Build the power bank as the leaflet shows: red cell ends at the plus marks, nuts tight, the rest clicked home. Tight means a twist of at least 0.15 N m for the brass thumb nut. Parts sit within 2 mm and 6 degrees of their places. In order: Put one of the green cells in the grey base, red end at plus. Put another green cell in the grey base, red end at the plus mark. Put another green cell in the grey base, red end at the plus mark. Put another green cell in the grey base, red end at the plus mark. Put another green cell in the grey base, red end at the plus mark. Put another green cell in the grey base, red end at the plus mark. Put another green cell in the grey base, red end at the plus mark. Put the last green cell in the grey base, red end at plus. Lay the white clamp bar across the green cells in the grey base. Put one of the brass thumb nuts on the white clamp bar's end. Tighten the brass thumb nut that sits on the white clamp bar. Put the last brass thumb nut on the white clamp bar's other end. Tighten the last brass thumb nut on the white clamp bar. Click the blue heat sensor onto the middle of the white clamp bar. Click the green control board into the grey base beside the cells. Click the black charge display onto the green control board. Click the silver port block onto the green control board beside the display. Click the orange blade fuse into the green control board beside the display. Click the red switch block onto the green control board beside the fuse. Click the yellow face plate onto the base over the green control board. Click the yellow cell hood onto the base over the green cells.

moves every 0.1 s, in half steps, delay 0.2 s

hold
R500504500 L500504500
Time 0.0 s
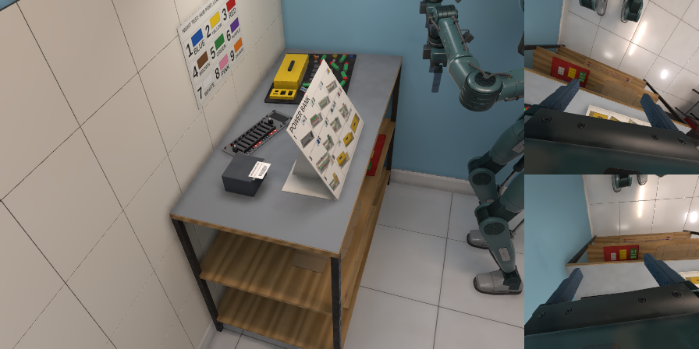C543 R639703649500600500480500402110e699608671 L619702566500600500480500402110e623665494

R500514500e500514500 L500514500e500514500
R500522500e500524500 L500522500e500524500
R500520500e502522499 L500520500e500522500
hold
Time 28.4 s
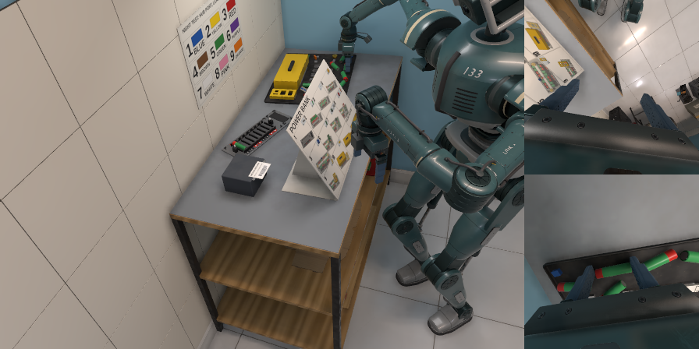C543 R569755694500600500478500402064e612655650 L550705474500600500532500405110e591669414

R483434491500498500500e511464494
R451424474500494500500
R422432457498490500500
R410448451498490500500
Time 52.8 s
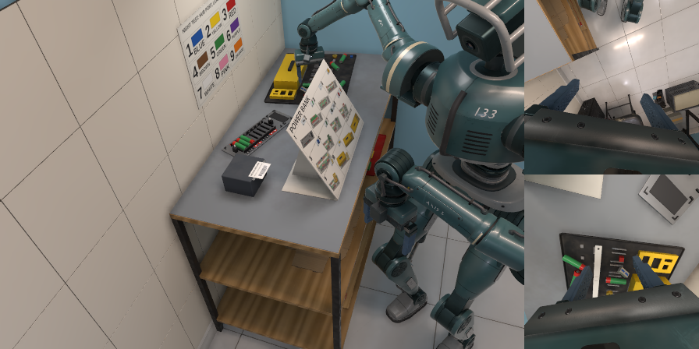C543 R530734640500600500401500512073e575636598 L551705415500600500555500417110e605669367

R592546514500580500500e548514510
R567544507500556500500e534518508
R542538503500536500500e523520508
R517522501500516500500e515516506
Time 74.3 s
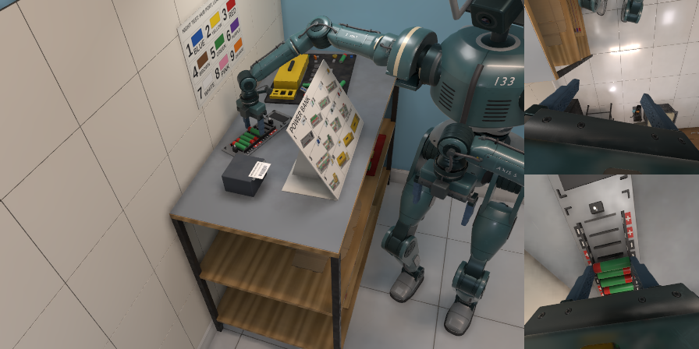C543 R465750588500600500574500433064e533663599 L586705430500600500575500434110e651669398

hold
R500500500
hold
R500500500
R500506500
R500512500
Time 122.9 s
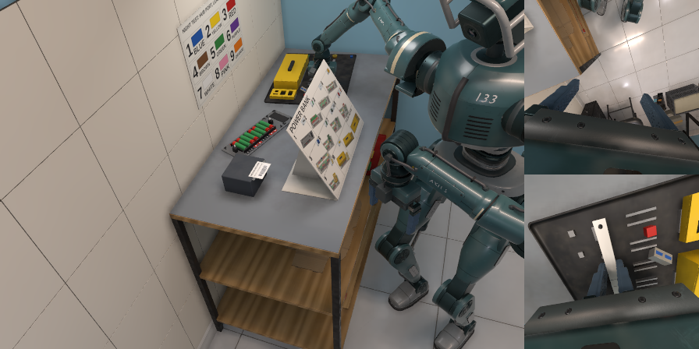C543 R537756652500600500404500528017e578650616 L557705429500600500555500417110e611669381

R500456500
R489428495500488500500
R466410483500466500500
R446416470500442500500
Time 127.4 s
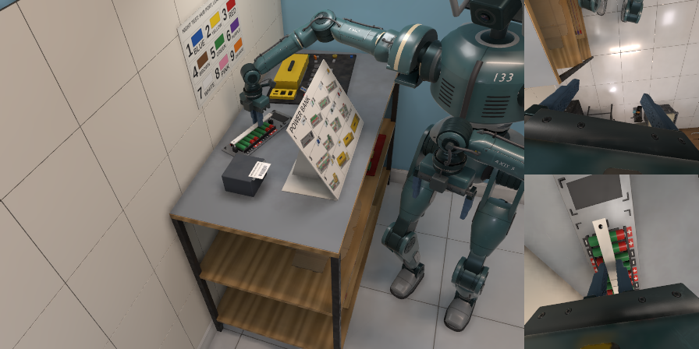C543 R469746593500600500574500433017e537662607 L587705435500600500575500434110e652669402

R501504498
R500508497
R500514497501500498500
R500514500
R500512500
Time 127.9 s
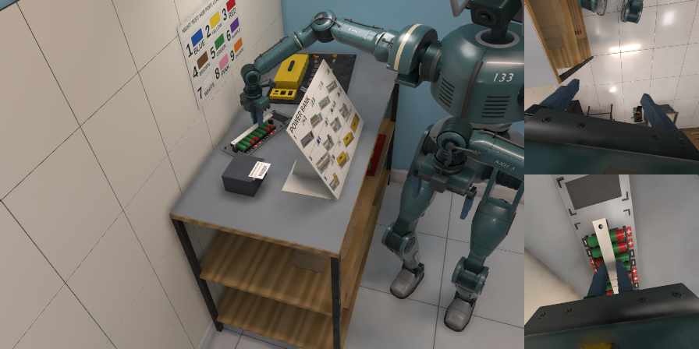C543 R469747592500600500574500433017e536662606 L587705435500600500575500434110e652669402

R500508500
R500508500
R502508501
R503506500500498500500
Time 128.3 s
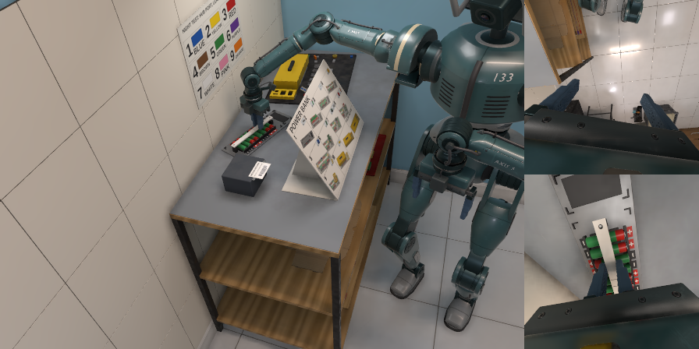C543 R469750592500600500574500433017e535663605 L587705435500600500575500434110e652669402

R504502498500496500500
hold
R500500497
R497502500500500500500
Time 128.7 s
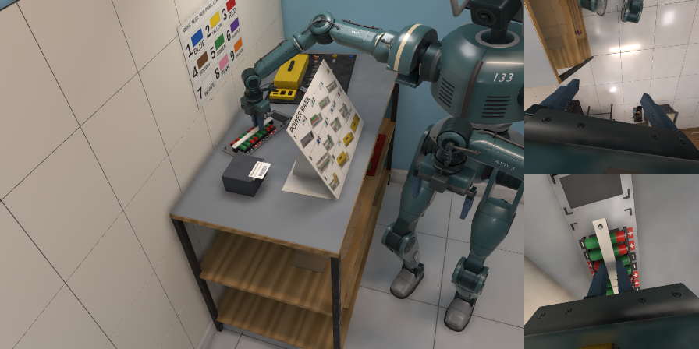C543 R469751592500600500575500433017e536663606 L587705435500600500575500434110e652669402

R496502502500504500500
R496500505
R497500503
R499500502
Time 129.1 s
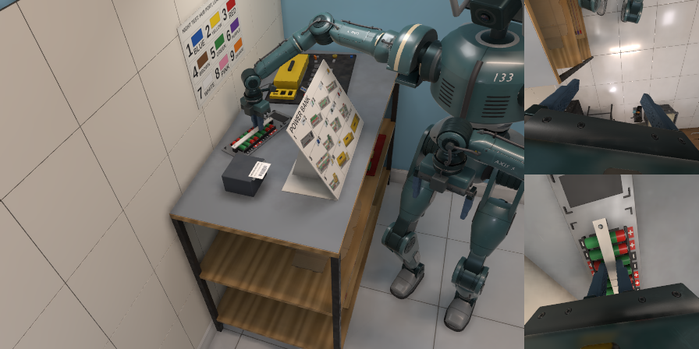C543 R469751592500600500574500433017e535663605 L587705434500600500575500434110e652669402

R500502500502500501500
R500504500
hold
hold
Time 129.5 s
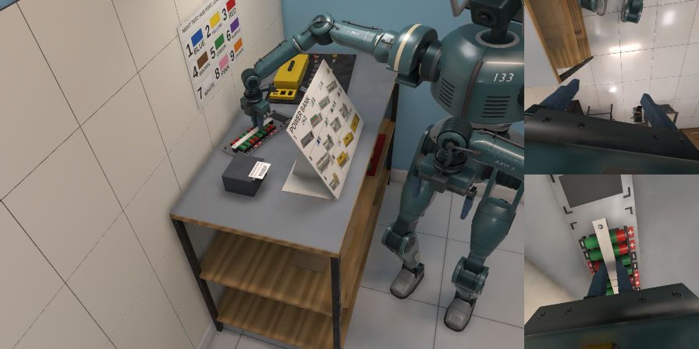C543 R469751592500600500574500433017e535663605 L587705435500600500575500434110e652669402

hold
R500500500498500499514
R500500500498500499507
hold
hold
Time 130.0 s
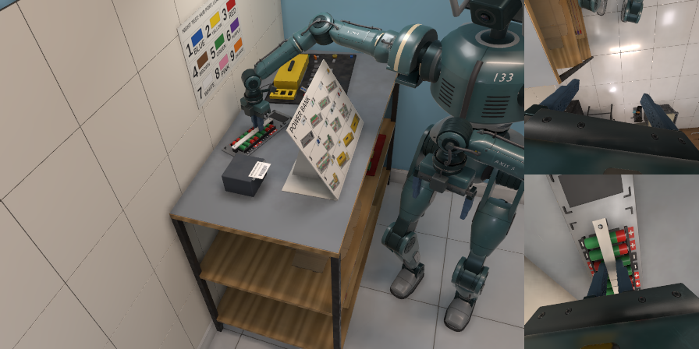C543 R469751592500600500574500433023e535663605 L587705435500600500575500434110e652669402

R500486500
R500460500
R512448523502506501500
R535454559501514498500
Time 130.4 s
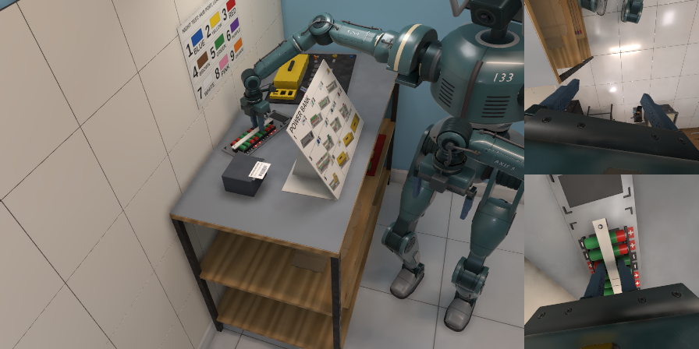C543 R469749592500600500574500433024e536662606 L587705435500600500575500434110e652669402

R554468592500522500500
R563478610500526500500
R565486617500528500506e558470536
R565490617500532500500e555476531
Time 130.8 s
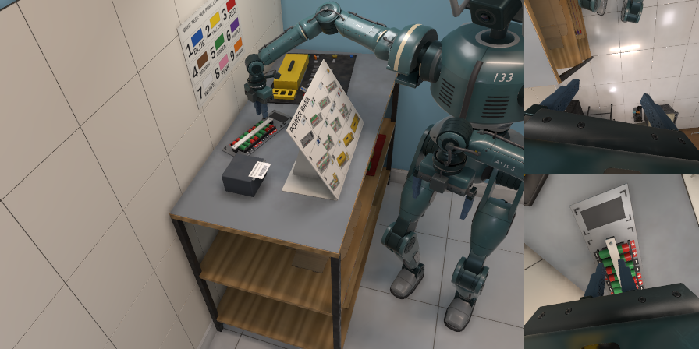C543 R477741606500600500566500425024e546653614 L587705435500600500575500434110e652669402

R564494615500536500500e547482525
R563496617500538500500
R567500615500544500500
R573502610500550500500
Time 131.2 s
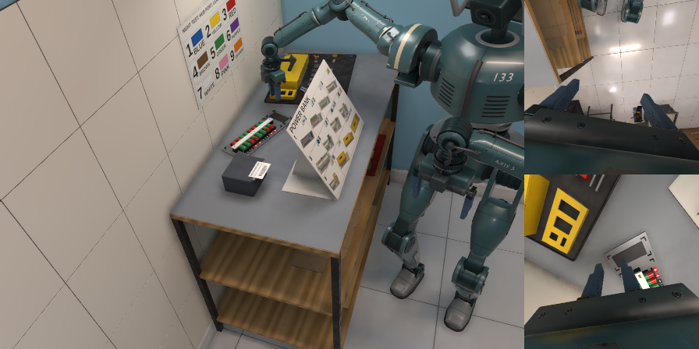C543 R491739631500600500545500411030e557649619 L587705435500600500575500434110e652669402

R583500605500552500500
R589500600500554500500
R593500592500554500500
R597502591501556498500
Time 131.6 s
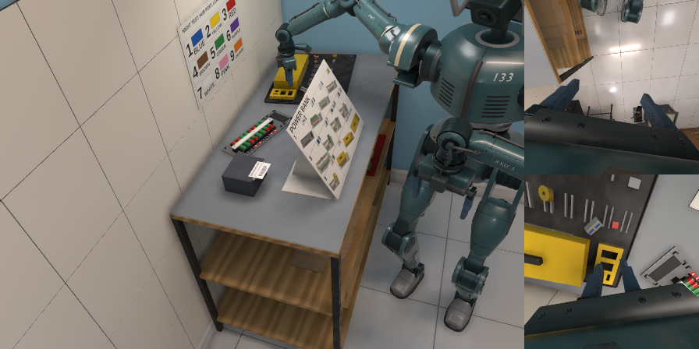C543 R507739654500600500511500401030e567649623 L587705435500600500575500434110e652669402

R591508581501552498500e535510510
R579518568500544500500e525520510
R554532548500530500500
R525546523
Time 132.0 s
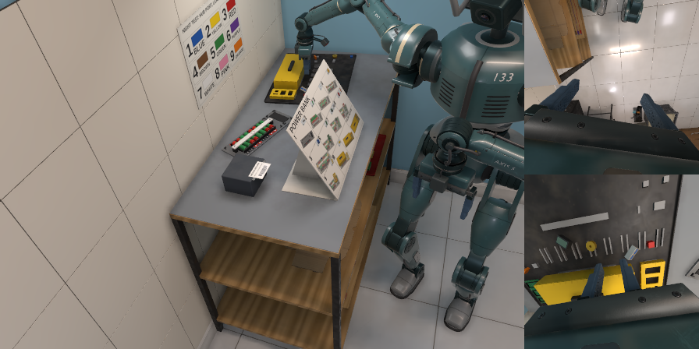C543 R526741673500600500471500404030e575652626 L587705435500600500575500434110e652669402

R505540504
R498520499
hold
hold
